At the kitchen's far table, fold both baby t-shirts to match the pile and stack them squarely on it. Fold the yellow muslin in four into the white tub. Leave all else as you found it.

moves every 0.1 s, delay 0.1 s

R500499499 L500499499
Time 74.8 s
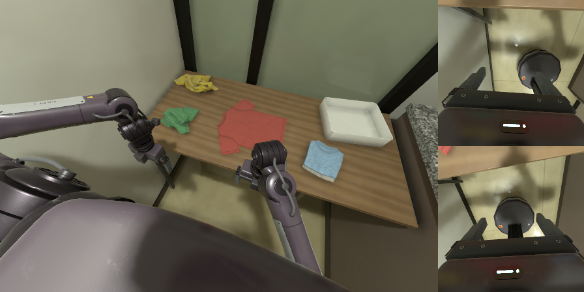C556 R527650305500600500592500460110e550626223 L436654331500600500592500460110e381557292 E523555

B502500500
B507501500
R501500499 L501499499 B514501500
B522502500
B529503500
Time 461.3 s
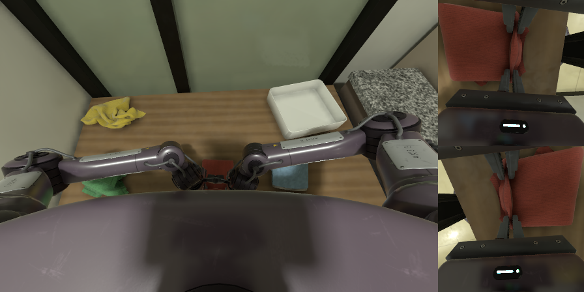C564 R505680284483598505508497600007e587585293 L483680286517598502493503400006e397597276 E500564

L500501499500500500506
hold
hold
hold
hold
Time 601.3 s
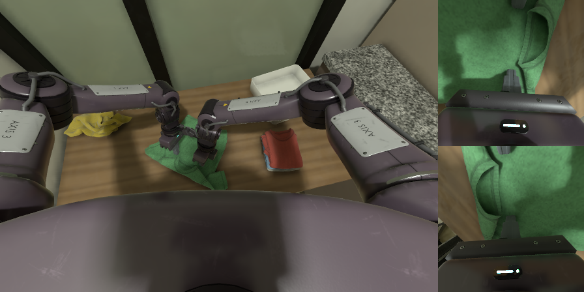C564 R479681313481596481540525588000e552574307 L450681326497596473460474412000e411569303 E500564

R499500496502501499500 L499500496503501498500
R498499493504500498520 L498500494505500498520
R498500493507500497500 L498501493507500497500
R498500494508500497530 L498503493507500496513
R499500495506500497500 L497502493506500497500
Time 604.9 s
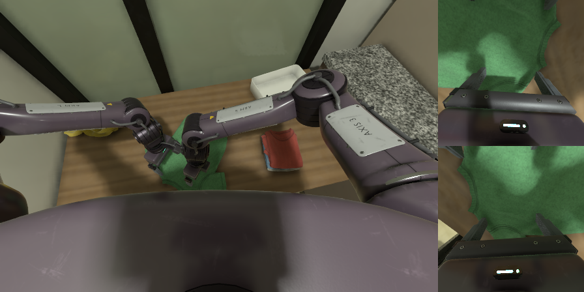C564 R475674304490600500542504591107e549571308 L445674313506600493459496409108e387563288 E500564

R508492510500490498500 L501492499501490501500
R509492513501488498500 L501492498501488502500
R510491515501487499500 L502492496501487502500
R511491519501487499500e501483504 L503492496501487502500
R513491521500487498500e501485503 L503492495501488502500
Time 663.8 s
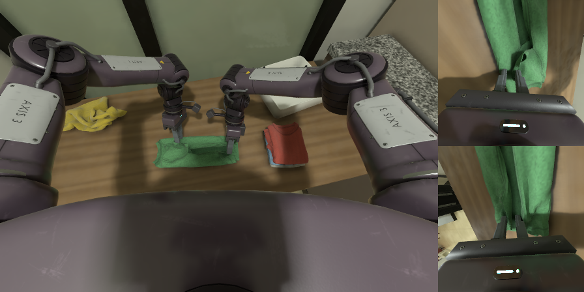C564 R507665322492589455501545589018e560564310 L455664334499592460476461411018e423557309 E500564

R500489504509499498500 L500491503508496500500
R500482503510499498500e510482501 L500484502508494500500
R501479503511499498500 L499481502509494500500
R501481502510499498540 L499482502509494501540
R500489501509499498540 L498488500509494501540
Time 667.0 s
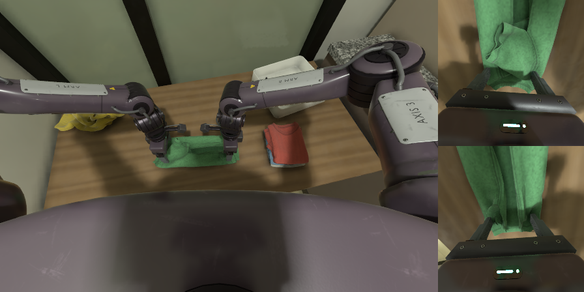C564 R506666324500600500498500600084e569559309 L445666323500600500502500400090e392553294 E500564

hold
R501500499 L501500499
R501501499
R501502499 L501501499
R501502499 L501501499
R501502499 L500501499
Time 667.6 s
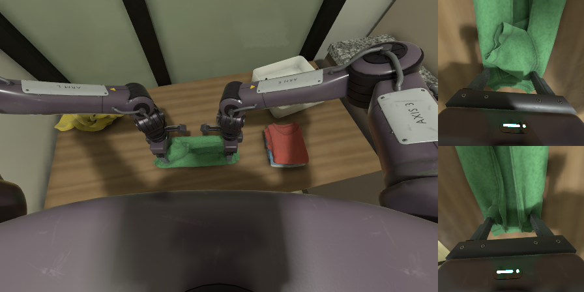C564 R506667324500600500498500600084e569559309 L445667323500600500502500400090e392554294 E500564

R500502499 L500501499
R500502499 L500501499
R501502499 L501501499
R501502499 L501501499
hold
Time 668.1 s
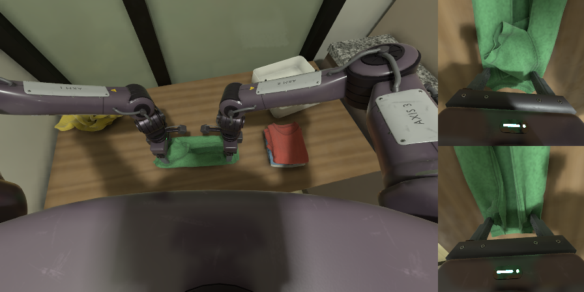C564 R506668324500600500498500600084e568560310 L445668323500600500502500400090e392554294 E500564

hold
R502502502500497500500 L501500497500497500500
R504502508500492499500 L503501493500492500500
R506502512500490499500 L505501490500490500500
R506502513499489500500 L507500489500489500500
R505502513499489500500 L508501489500489500500
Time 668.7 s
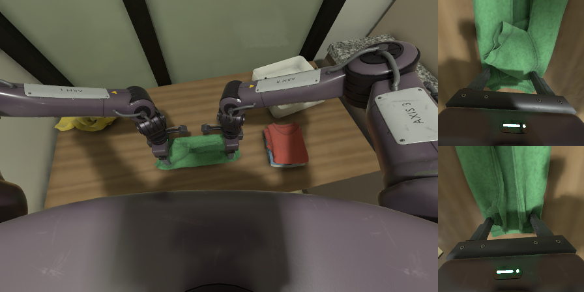C564 R508668328500600500486500599084e567559310 L446668320500600500514500401090e392556294 E500564

R505502513500489500500 L508501490500489500500
R504502512500489500500 L509501489500489500500
R503502512500489500500 L510501488500489500500
R503502512500489500500 L510501489500489500500
R502502513500489500500 L511501489500489500500
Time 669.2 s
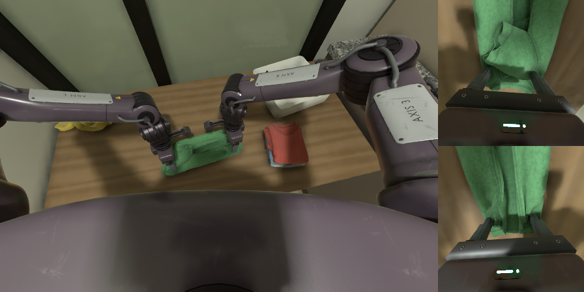C564 R509668335500600500468500595084e566557311 L450668315500600500532500405090e392558294 E500564

R502502512500489499500 L511501489500489500500
R501502511500489499500 L511501490500489500500
R501502511500489500500 L512501490500489500500
R500502511500488500500 L512502490500489500500
R500502511500488500500 L513501490500489500500
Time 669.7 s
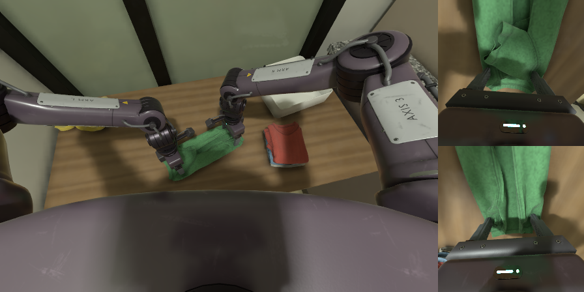C564 R509668342500600500449500586084e562556311 L455668310500600500551500414090e394561295 E500564

R499502511500489500500 L513501490500489500500
R498502510500489500500 L513502491500489500500
R498502509500489500500 L514502491500489500500
R498502509500489500500 L515501491500489500500
R497502509500489500500 L514501491500489500500
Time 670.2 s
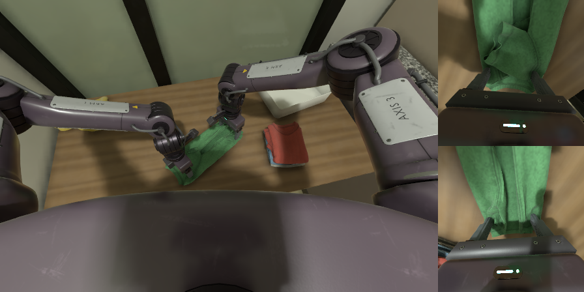C564 R508668347500600500432500574084e557555312 L462668306500600500568500427090e398564297 E500564

R496502509500489499500 L515502492500489500500
R496502508500489499500 L515501493500489500500
R496502507500488500500 L515501493500489500500
R496502507500488500500 L515502493500489500500
R495502507500489500500 L516502494501489500500
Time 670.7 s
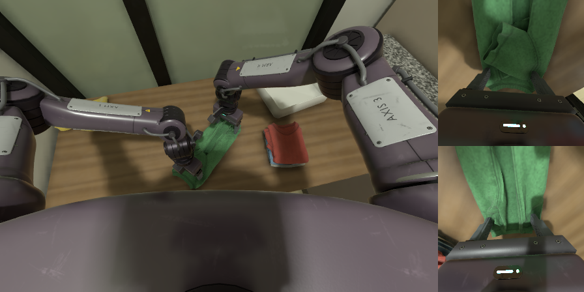C564 R505668353500600500417500556084e550555312 L470668302500600500583500444090e404569300 E500564

R495502506500489500500 L516501494501489500500
R495502505500489500500 L516501494500489500500
R494502504500489500500 L516502495500489500500
R493502504500489500500 L517502496500489500500
R494502504500489500500 L517501496500489500500
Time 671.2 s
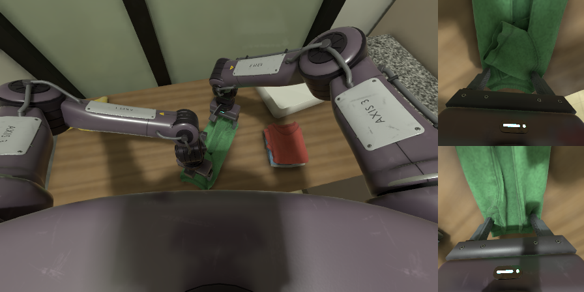C564 R502668357500600500407500538084e544555311 L478668299500600500593500462090e411573302 E500564

R494502503500488500500 L517501497500489500500
R493502502500488500500 L517501497500489500500
R493502501500489500500 L517501497500489500500
R493502501500489500500 L517502497500489500500
R494502500500491500500 L514502498500491500500
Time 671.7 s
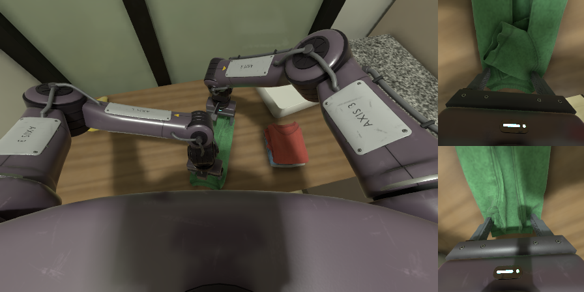C564 R499668359500600500402500520084e540556310 L486668298500600500598500480090e417575304 E500564

hold
hold
hold
hold
R500498498 L501497499
R500493498 L501493499501501500500
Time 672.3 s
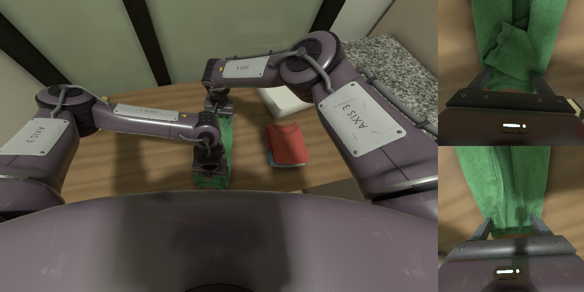C564 R497668359500600500401500512084e538555310 L489668297500600500599500488090e420577304 E500564

R500490498500501499500 L501491499e502491503
R501488498500502499500e501500500 L500489499500501500500e503486505
R500488498e504502501 L500488499500502500500e502485505
R502489499500501500500e503501501 L501489499500502500500e502489504
R501490499500502500500e502499500 L501490499500502500500e503488504
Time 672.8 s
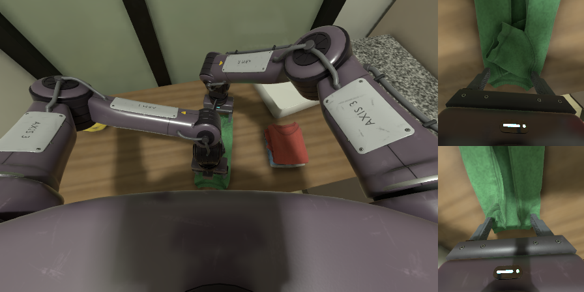C564 R497664359501600500401501514084e540554310 L489664297500600500599500486090e421572306 E500564

R501491499499503500475e501500500 L500491499500503500470e502487503
R501492499499507501500 L499492500501506500500e500489503
R501493499499511501500 L499492502501510500500
R503494498499514500500 L498492505501512500500
R504494499499515501500 L496492508501513500500
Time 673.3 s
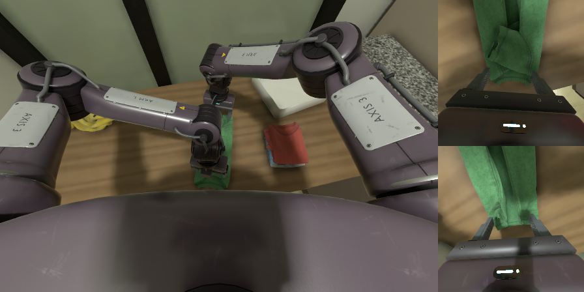C564 R497659359500600498404500527063e543553311 L489658298500600501596500473084e421565307 E500564

R505495499498515501500 L494492511502513499500
R507495499498515501500 L493492513502513499500
R506495499498515501500 L492493515501513499500
R507496499498516501500 L492493517501514499500
R507496500499516501500 L492494519502514500500
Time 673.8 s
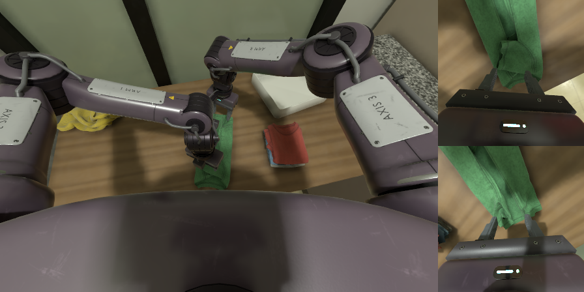C564 R500656359497600496414500552059e546554311 L486655304502600503588499452060e416561307 E500564

R508497500499516501481 L493495519502514500480
R507498499498517501500 L494496519501515499500
R505498499498517501500 L495497519502515499500
R505498499499516501500 L497499519502515499500e495493499
R505499499499515502500 L498500519501515498500e496494499
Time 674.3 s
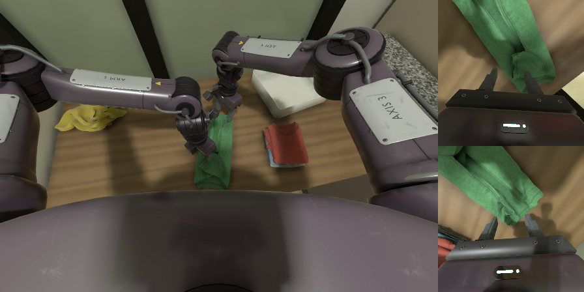C564 R503655360494600494435500576056e551555311 L482652315505600505571500429051e410557305 E500564

R505500498499514502500 L498499520501515498500e496494499
R504500498499514502500 L499499521502515498500
R504499499500515502500 L499499521502515498500
R504500498499515502500 L499500521501515498500
R504500498499514502500 L499500520501515498500
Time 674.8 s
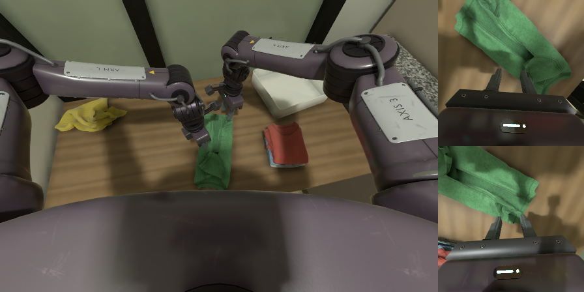C564 R505655360489599495459500591040e558557311 L481653327510599505548500412040e409554304 E500564

R503500498499514502500 L499500520502515497500
R502500498500514502500 L499500520502514497500
R501500498500513502489 L499500520501513498490
R501500497499510501500 L501500518501512499500
R501500498499508501500 L501500518500510499500e513496506
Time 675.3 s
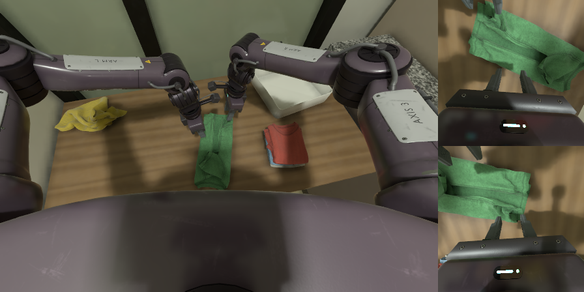C564 R506656359484599498485500599040e564560310 L480653339516599503522500402040e409553305 E500564

R500500498500506501500 L501501517500507500500
R500500498500504500500 L502502516500506500500
R500501498500504500500 L503503515500505500500
R500501498500504500500 L504503515500505500500
R501501498499503500500 L504503514500505500500
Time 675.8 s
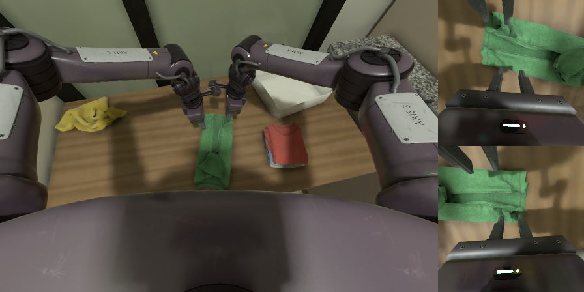C564 R506657359483599499497501600029e566562309 L481654349517599501507500400030e416552307 E500564

R501501499499503500500 L504503513500505500500
R500501499500503500500 L505503513500505500500
R500501498500503500500 L505503512500504500500
R500501498500503500500 L504503511500504500500
R500500498500502500500 L504503509500503500500
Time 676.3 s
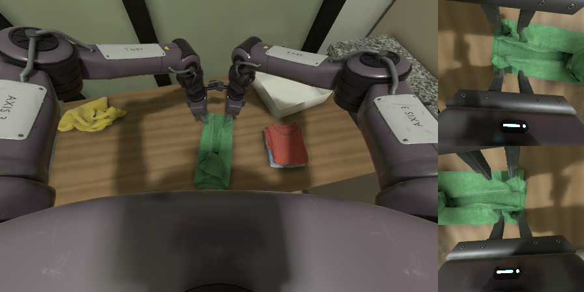C564 R506658359483599499503502600029e566563309 L484657358517598498497499400030e426554310 E500564

R500500498500501500500 L502501505500502500500
hold
R500499499 L500499499
L500499499
R500500498 L500501499
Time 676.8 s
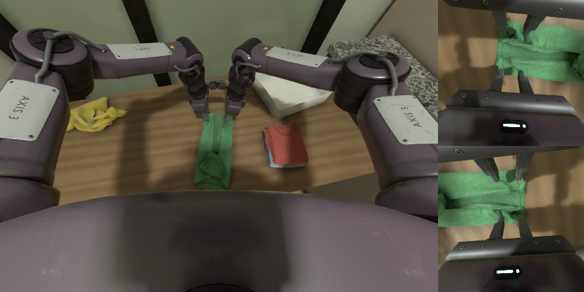C564 R506658359483599499505502600029e566563309 L485658360517598498494499400030e428555310 E500564

R501508497501501500500 L500509499501500500500
R502516496502501500500 L500517499
R501520497 L500521499501500500500
R500519498 L500519500
R500511498 L499512499
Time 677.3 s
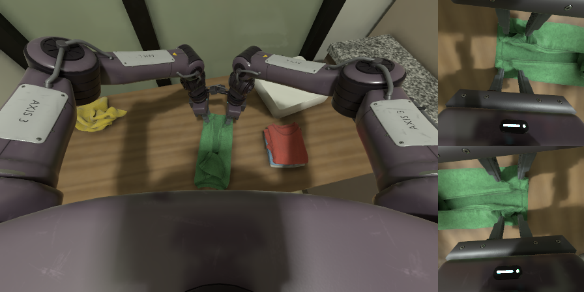C564 R506665358483599501506500600029e565568308 L485665360517598499494500400030e431560310 E500564

hold
R500499499
hold
hold
hold
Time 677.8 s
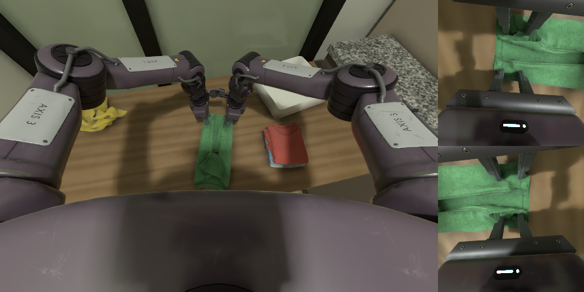C564 R506667358483599501506500600029e565568308 L484667360517598499494500400030e431561310 E500564

hold
R500499498
R499498498
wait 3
R500500498 L500500498
R500502498 L500501498
R500503499 L500502498
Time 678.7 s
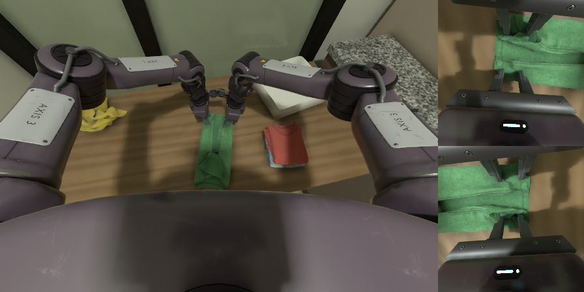C564 R506667358483599501506500600029e565568308 L485667360517598499494500400030e431561310 E500564

R500504499 L500503499
R499504499 L501503499
R499503499 L501503499
R500504498 L500504499
hold
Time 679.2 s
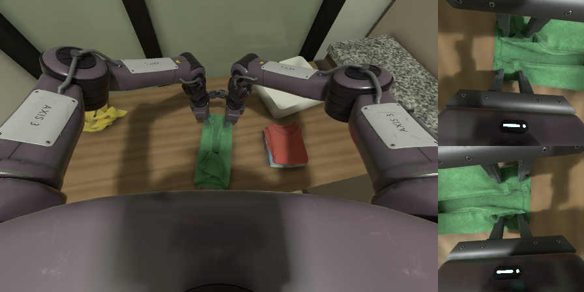C564 R506669358483599501506500600029e564569308 L485669361517598499494500400030e432562311 E500564

hold
hold
R500503498
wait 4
R500503498500500500495 L500503498501500500494
hold
L500502498
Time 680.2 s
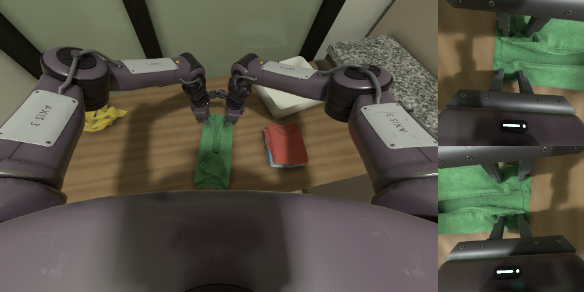C564 R506668359483599501506500600029e564569309 L485669361518598499494500400030e432562311 E500564

hold
R500503498
R500503498
R500503498500500500496 L499503498500500501496
R500503497
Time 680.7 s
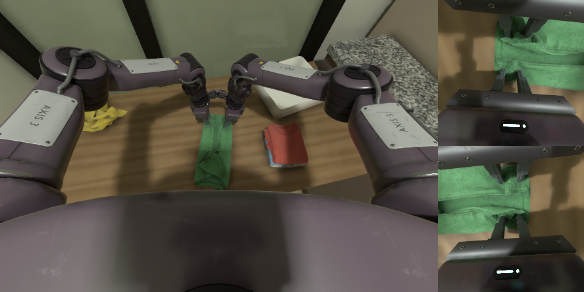C564 R506668358483599501505500600021e564569309 L485669361517599499494500400021e432562311 E500564

L499502498
hold
R500503498500501500495 L499503498500499500495
R500503497 L499503497
L499502497500500500500
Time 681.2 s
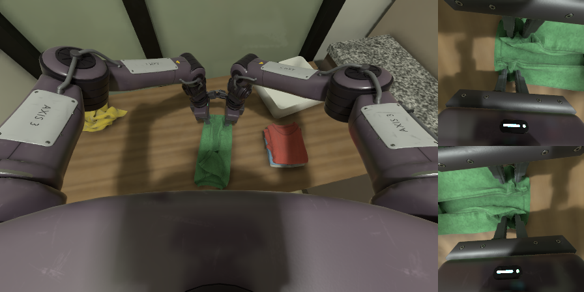C564 R505668358483599501506500600017e564569308 L485669361517599499495500400017e432562311 E500564

hold
R501503498500500501495 L500503498500500500495
R501504497
R501504498500500500500 L499503498
R501503498
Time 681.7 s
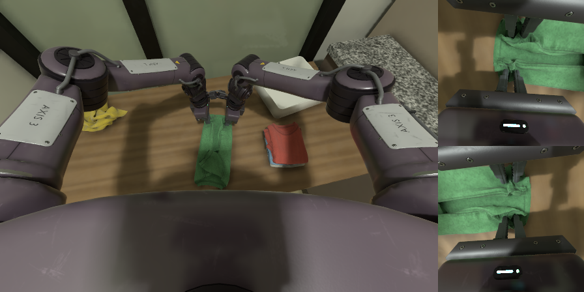C564 R506669358482598501506500600012e565569308 L485669360518598499495500400012e431562311 E500564

R500504498500500500497 L499503498500500501497
R500504497500500500497
L500503498500500500500
hold
R501503497500500500497 L499503498500500500497
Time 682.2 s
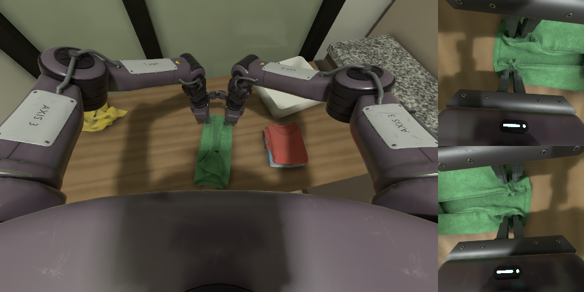C564 R505668358483598501506500600009e565569308 L485669360517598499495500400009e431562311 E500564

L499503497
R501504498 L499502497500500501503
R501504498500500499503
R501503498500500499495 L500503497500500500495
R501504497
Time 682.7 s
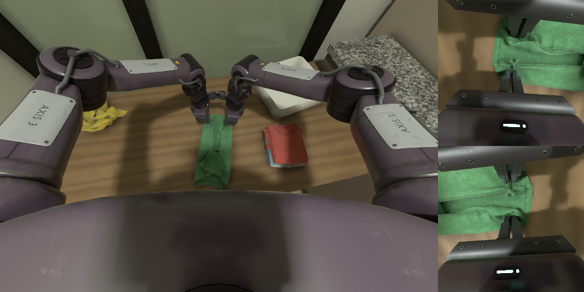C564 R505668357483599501506500600004e565569308 L485669360517599500495500400004e431562311 E500564

hold
R501503497
hold
hold
R501504498
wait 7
R501500497 L499499496
R501495495499500501500 L499495495499501501500
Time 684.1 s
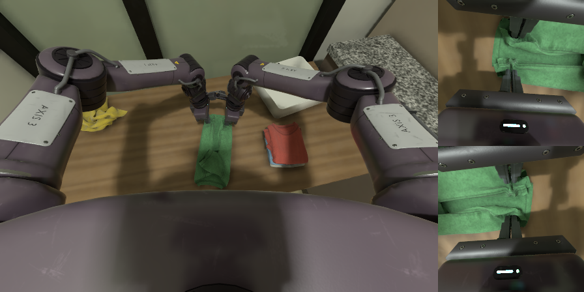C564 R505668357483599501506500600002e565569308 L485669359517598500495500400002e430562310 E500564

R501491494 L500490494
R501487493 L500486493500501500500
R500486492501500500500 L499486492501500500500
R500487492 L499487491501500500500
R499490492501500500500 L499489492501500500500
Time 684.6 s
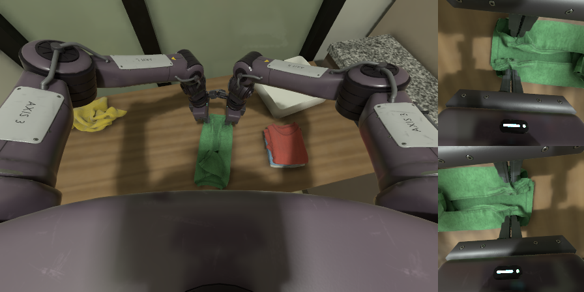C564 R506663353482598501506500600002e571566307 L485663356517599499494500400002e425558310 E500564

R500492493 L500492493
R500496495 L500496495
hold
L500499499
hold
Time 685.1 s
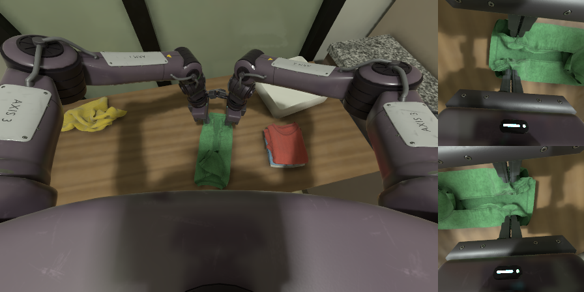C564 R505660351482598502506499600002e572566307 L485660354517599500494501400002e423556309 E500564

hold
R500501501 L500502502
R500504505 L500505505
R500507507 L501507507
R499508507500500499500 L501508507500500499500
R500509506 L500509506
